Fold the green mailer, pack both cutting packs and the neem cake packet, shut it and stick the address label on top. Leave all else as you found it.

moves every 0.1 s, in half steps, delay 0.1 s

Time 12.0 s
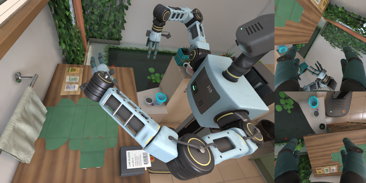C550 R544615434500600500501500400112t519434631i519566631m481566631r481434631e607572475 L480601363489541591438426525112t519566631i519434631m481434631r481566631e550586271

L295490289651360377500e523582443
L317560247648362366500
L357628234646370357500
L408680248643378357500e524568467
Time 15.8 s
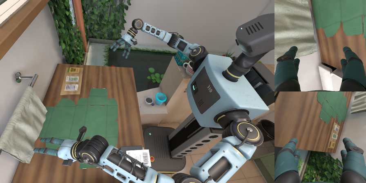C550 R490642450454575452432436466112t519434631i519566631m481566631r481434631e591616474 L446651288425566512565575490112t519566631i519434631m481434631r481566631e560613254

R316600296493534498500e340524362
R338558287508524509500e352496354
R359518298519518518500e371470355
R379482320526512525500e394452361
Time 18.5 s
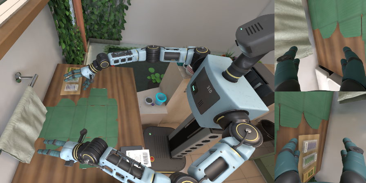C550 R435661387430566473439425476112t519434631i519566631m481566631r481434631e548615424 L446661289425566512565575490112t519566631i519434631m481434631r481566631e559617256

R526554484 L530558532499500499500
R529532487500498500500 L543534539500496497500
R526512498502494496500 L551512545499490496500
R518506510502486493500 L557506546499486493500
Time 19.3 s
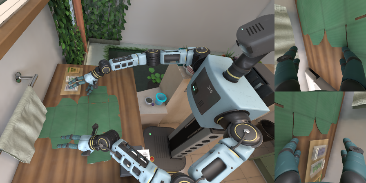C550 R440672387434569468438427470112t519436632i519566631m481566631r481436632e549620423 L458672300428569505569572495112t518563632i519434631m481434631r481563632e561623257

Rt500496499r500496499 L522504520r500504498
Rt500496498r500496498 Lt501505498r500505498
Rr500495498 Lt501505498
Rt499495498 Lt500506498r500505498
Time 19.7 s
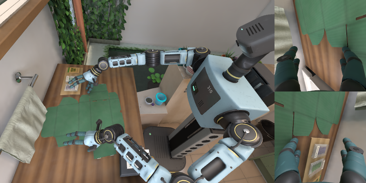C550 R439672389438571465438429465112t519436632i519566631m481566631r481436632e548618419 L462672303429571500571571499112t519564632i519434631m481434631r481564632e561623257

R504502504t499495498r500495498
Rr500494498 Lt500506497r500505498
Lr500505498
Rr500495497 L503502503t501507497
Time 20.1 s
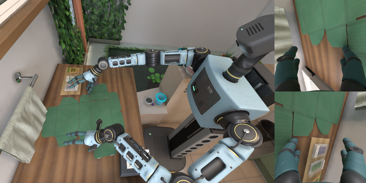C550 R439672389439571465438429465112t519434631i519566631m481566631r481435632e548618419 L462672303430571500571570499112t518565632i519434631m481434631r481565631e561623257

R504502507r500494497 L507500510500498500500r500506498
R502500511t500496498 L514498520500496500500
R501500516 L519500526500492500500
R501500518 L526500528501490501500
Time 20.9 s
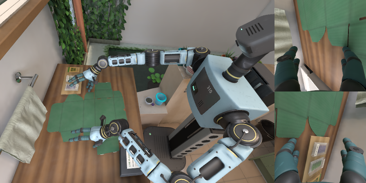C550 R439672392439571465438430465112t519432630i519566631m481566631r481433630e547617419 L467672308429570495570571504112t519564632i519434631m481434631r481568631e561625258

R531502515504500493500 L548504516499492493500
R549506514509498486500t500499500r500498499e511500564 L553506516502492487500t500511495
R563510515513498479500 L556508516502494484500t500510496
R568512513515500475500t500501500 L556510516502494482500t500509496r500505498
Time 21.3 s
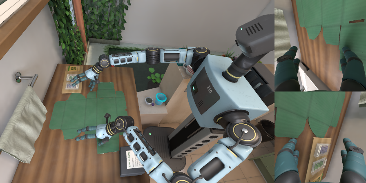C550 R443672394442574467435433463112t518432631i519566631m481566631r481432630e549618426 L474672310431572493572569508112t519565631i519434631m481434631r481565631e562626257

R568512513515500475500r500502501 L556512516502494482500
R568512513515500475500 L556514516502494479500
R567510516512500478500t501499500 L556514516502496479500
R569508518509502480500 L556514516503498477500e499496499
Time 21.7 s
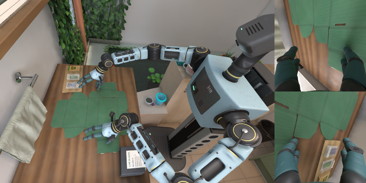C550 R453675396452584474427445458112t518435631i519566631m481566631r481433631e551617435 L482673312439579492578561511112t519567630i519434631m481434631r481566631e563626257

R566506523506504486500 L556514516503500477500
R566504526503506492500 L552514514502502479500t500505498
R564502530502508496500t500498499 L539512518501512483500
R563500532500510497500 L522510523500524486500t500502499
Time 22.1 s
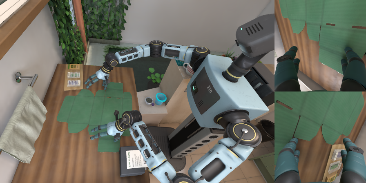C550 R463676400458588478423452458112t519435632i519566631m481566631r481433631e555616443 L490674315449586493585551512112t518569629i519434631m481434631r481567631e563626256

R563500532500510500500 L505508526500532492500
R560500529500508500500t500498499 L492506527499536496500t501501500r500502500
R552500526500508500500 L488504522499532499500t501500500r500501500
R539496518499506499500t500503500i500496500m500496500r500505500 L492498518500524500500t500496501i500502500m500502500r500497501
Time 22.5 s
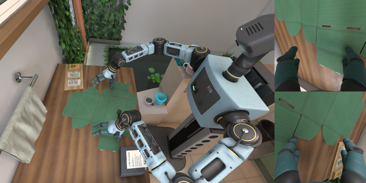C550 R473676405456588480421452462112t519434631i519566631m481566631r481433631e561616453 L491675319453589501589547498112t518571629i519434631m481434631r481570630e563625257

R528472506496508493500t500509503i500486504m500486504r500515504e514482520 L505474517501514501500t500484505i500519505m500519505r500478506
R521448496493508490500t500525505i500462505m500462505r500538505e502474511 L517450515t500471507i500538505m500538505r500458507
R516448493t500540503i500441497m500441497r500559497 L521448511500504503500t500465505i500550501m500550501r500448502
Rt500495498i500508498m500508498r500493498 Lt500507497i500489496m500489496r500510496
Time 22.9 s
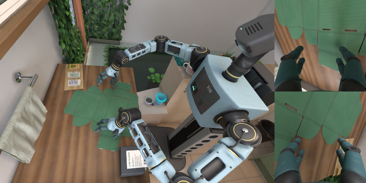C550 R477672406458589480418454467080t519449635i519546636m481546636r481454636e565614458 L492671322454588505588547491079t519551635i519456636m481456636r481546636e562624257

R507486496497502497500i500526495m500526495r500474495
Rt500475495 Lt500523495
Lr500516496
Li500493498m500493498
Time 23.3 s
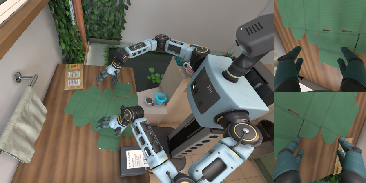C550 R478669406460589479416455469101t519440632i519557633m481557633r481443633e565612459 L493668322453588505588547490105t519562631i519441632m481441632r481560632e562623256

hold
R507498496499502499500t500504500i500497499m500497499r500503499 L508498503t500498501i500502501m500502501r500498501
R516498485496506493500 L523500519501500501500t500488503i500518504m500518504r500483504
R525500474492510488500t500506501r500504500 L541502535501498501500t500495500i500505500m500505500r500495500
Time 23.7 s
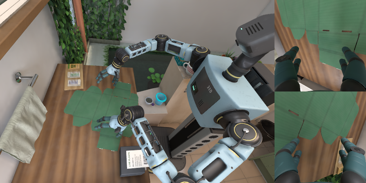C550 R478669405460589479416455469103t519440631i519560631m481560631r481440631e565612459 L494668322453588505588547490108t519562631i519438632m481438632r481562632e562623256

R532500467489512486500t500505500i500496500m500496500r500505500 L557504546500498503500t500497499
R535502464489512486500t500505500i500495500m500495500r500505500 L564506550t500500498i500497497m500497497r500503497
R538504464488514484500t500504500i500495500m500495500r500505500 L565506551500500503500t500497499i500500498m500500498r500499498
R538504464488514484500t500506500i500489500m500489500r500511500 L565506551t500495500i500503499m500503499r500497499
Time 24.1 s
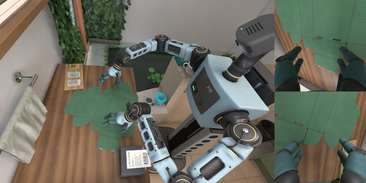C550 R483669401465591477411460477092t519447631i519555631m481555631r481446631e564612458 L502669329452588504587548491097t519556631i519444631m481444631r481556631e562625258

R538506464488514484500t500507500i500490501m500490501r500511501 L565506551t500495500i500505500m500505500r500495500
R536506466488512484500t500501500i500499500m500499500r500501500 L565506551501500501500t500495500i500505500m500505500r500494500
R536506466488512484500t500504500i500496500m500496500r500504500 L566506550t500495500i500506500m500506500r500494500
R536504466488512484500t500511500i500490500m500490500r500510500 L566506550500500503500t500495500i500505500m500505500r500495500e491516531
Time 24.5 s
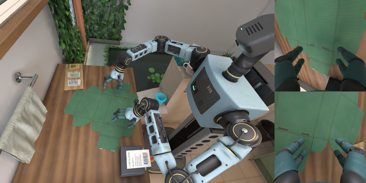C550 R489670395471592473407467487079t519452631i519547632m481547632r481453632e564613458 L512670337451587505587549491086t519550631i519448631m481448631r481551631e561628261

R538504467488514484500t500511500r500511500 L566506550t500495500i500505500m500505500r500494500
R539504466488514484500t500511500i500489500m500489500r500511500 L564506550500500503500t500495500i500511500m500511500r500494500
R536504466488514484500t500504499i500494499m500494499r500506499 L564506550t500495500i500505500m500505500r500494500
R536504466488514484500t500513498i500481497m500481497r500519497 L564506550501500501500t500495500i500511500m500511500r500489500
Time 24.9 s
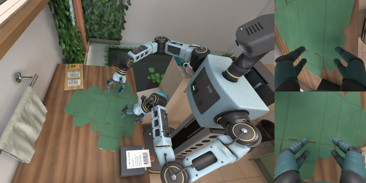C550 R494671390477592468403474496057t519464631i519537632m481537632r481464632e564615457 L522671345450586505586551491072t519544631i519456631m481456631r481545631e560631267

R536506466488514484500t500505500i500495500m500495500r500505500 L565506551t500495500i500505500m500505500r500495500
R536506466488512484500t500510500i500490500m500490500r500506500 L565504551501500501500t500489500i500510500m500510500r500494500
R536506466488512484500t500504501r500504501 L566506550i500512499m500512499r500488499
R536504466488512484500t500510500 L565506549500500503500t500499500i500501500m500501500r500499500
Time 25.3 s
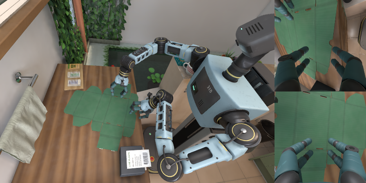C550 R500672384482592464402483505038t519473631i519527631m481527631r481472631e565616457 L532672353449586505585551491056t519536631i519464631m481464631r481538631e559635274

R538504464488514484500t500504500i500495500m500495500r500505500 L565506549t500495500i500505500m500505500r500495500e495516556
R538506464488514484500t500507500i500493500m500493500r500507500e501506499 L565506549t500495500i500504500m500504500r500495500
R538506464488514484500t500508497i500485495m500485495r500515495e501506499 L564504550501500501500t500495500i500505500m500505500r500495500
R536506469488512484500t500501500i500499500m500499500r500501500e501506499 L561504547501500501500t500495500i500505500m500505500r500495500
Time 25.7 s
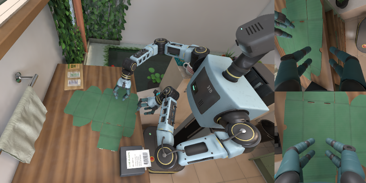C550 R505673379487590459401492513024t519480631i519520631m481520631r481479631e565618457 L542673361448585505585552491043t519530631i519470631m481470631r481531631e559638283

R529504473489510488500t500504501i500497501m500497501r500504501 L551504540t500495500i500505500m500505500r500495500
R522502479492508491500t500501502i500500502m500500502 L537502528t500495500i500505500m500505500
Rt500503501r500503501 L524502516t500496500r500495500
Rt500505498i500494498m500494498r500507498 Lt500493499i500510498m500510498r500490498
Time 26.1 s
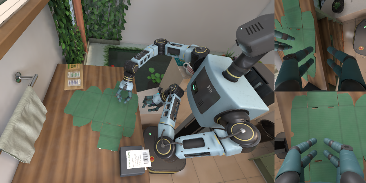C550 R510674375490588454402499519015t519485631i519516631m481516631r481484631e565618457 L549674367447585505584553492033t519525631i519476631m481476631r481526631e559640291

Rt500516493i500478490m500478490r500523489 L506500500t500499500i500501500m500501500r500499500
Rt500503499i500497499m500497499r500505498 Lr500500501
Rt500508497i500488495m500488495r500513494 Lr500502501
Rt500494503i500508504m500507503r500493503
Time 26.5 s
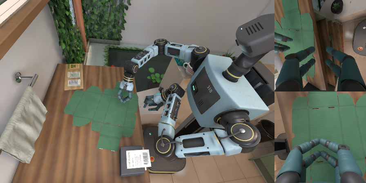C550 R510674374491588454402500519000t519492629i519506628m481507628r481494628e565619457 L550674368448585505585553491028t519522631i519479631m481479631r481523631e560640293

Rr500493503
Ri500507503m500506503
hold
R500500497 L500500497
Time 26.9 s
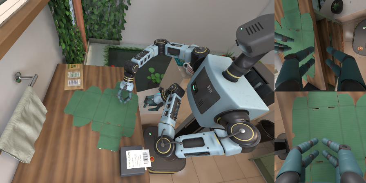C550 R510674374491588454402500519009t519487631i519512631m481513631r481488631e565619457 L550674368448585505585553491029t519523631i519478631m481478631r481523631e560640293

hold
hold
hold
R482494519505498506500t500497500i500503500m500502500r500497500 L474498484500502500500t500503500i500497500m500497500r500503500
R462490541511496512500t500494500i500506500m500506500r500494500 L443494466500504500500t500506500i500493500m500493500r500506500
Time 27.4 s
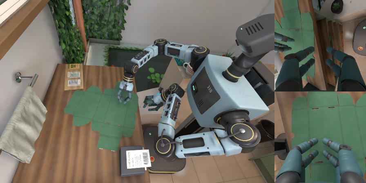C550 R510674374491588454402500519009t519487631i519513631m481513631r481487631e565619457 L550674368448585505585553491029t519523631i519477631m481478631r481523631e560640292

R444488561519494518500t500483500i500517500m500517500r500483500 L408492446500506500500t500510500i500490500m500490500r500510500
R437486570523492522500t500495500i500506500m500506500r500495500 L385490433500508500500t500505500i500494500m500494500r500505500
R433486574528490526500t500487500i500514500m500514500r500486500 L371488427500512500500t500511500i500488500m500488500r500512500e493454405
R433486574530488529500t500496500i500505500m500505500r500495500 L365488424500514500500t500505500i500494500m500494500r500506500e496450408
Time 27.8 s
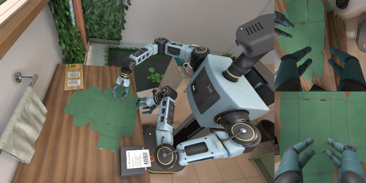C550 R501673383484591462402489515031t519476631i519523631m481524631r481477631e565617457 L536673360448585507585552488045t519531631i519469631m481470631r481530631e558637283

R434486576533488532500t500484500i500516500m500516500r500484500 L362486421500514500500t500514500i500486500m500486500r500514500
R434486576532488533500t500496500i500504500m500504500r500495500 L362486421500514500500t500504500i500495500m500495500r500505500
R434484576532488533500t500486500i500514500m500514500r500486500 L361486419500514497500t500514500i500485500m500485500r500515500
R433486574532488533500t500496500i500505500m500505500r500495500 L362486421500516497500t500505500i500494500m500494500r500506500
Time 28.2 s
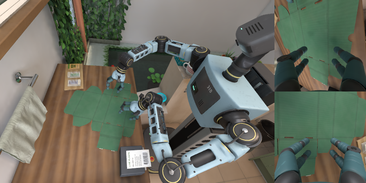C550 R490671396471593476404471505052t519465631i519534631m481534632r481466631e565614458 L514672349450586510584551481067t519542631i519459631m481459631r481541631e558630270

R434486576532488531500t500485500i500516500m500516500r500484500 L361486419501516499500t500515500i500484500m500484500r500516500
R434486576529490528500t500496500i500506500m500506500r500494500e496486501 L362486421500516500500t500505500i500494500m500494500r500506500e495466480
R438486572523492525500t500485499i500516499m500516499r500484499 L362488421500514500500t500515500i500484500m500484500r500516500e487468495
R444488563518494519500t500480499i500521499m500521499r500479499 L362488421500514500500t500506500i500493500m500493500r500507500e483470508
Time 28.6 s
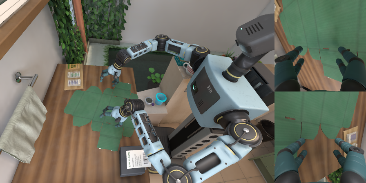C550 R479669408457590488410456493075t519454632i519545632m481545632r481455632e565612459 L491670337453587515583550474091t519554632i519447631m481447631r481553632e558625264

R462492544512496513500 L369488425500512500500t500511499i500489499m500489499r500511499e478474521
L379488430500510500500
Ri500505500 L396490439
R501500501 L415494451500504500500i500497500m500497500r500503500
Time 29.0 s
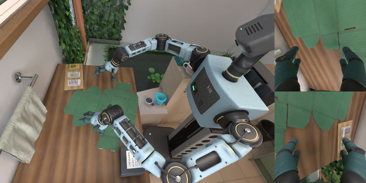C550 R473668416452587493413451488112t519434631i519565631m481565631r481435631e565611459 L470669325455587518582549469112t519565631i519436631m481436631r481564631e555620266

R504514496 L450510470
R509530492 L482528490499502501500
R513542488 L506542503
R516546485 L515546510
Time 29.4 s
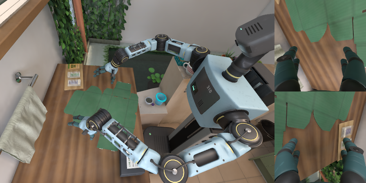C550 R473670415451587493414451488112t519434631i519566631m481566631r481434631e565612459 L462670321455587518581549467112t519566631i519434631m481434631r481566631e552619270

R515534481 L519536515
R511520479 L522520520
R506506492 L520508527
R504502507501498499500 L519504532501498499500
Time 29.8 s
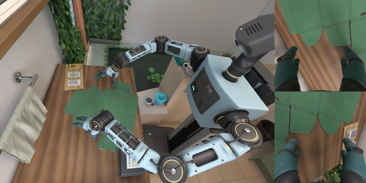C550 R475676412451587493414451488112t519434631i519566631m481566631r481434631e565614458 L464676323454587518581549467112t519566631i519434631m481434631r481566631e553622271

R502500517500496497500 L519502529500496497500
R499502517500494497500 L521504522500492497500
R498500513500492497500 L521502513500492497500r500500499
R498500507 L518502508t500500501
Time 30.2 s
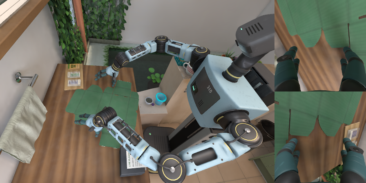C550 R475676414453588492413452486112t519434631i519566631m481566631r481434631e565614458 L467676327455588517582548469112t519566631i519434631m481434631r481565632e553622272

Rt500500501 Lr500501499
Rr500500501 L507502502500498500500
R501500501
hold
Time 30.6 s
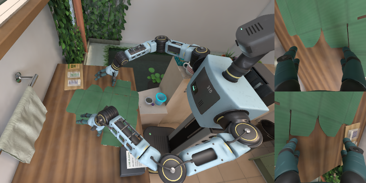C550 R474676415454588492413453484112t519434632i519566631m481566631r481434631e565614458 L469676328456588516583547470112t518565632i519434631m481434631r481566631e553623272

Lt501502499
Lt501502498
R500500500500498500500t499499499r500500499 L506502500501498501500
R501500499500492500500 L523502501501492501500t501503498
R504500499501488501500 L542500498500486500500e512502475
